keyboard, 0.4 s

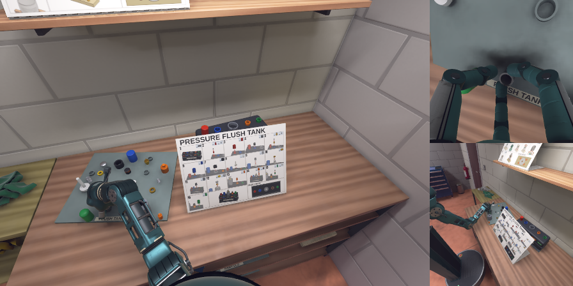R -420 683 351, -38 91 13, 87 40 -29, 18, tips 0 -15 151, 16 9 152, -17 10 152. Base. Camera 726, 0 70 71, 100 0 0

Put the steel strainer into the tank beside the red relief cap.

> d23 r51 w30 e3 x15
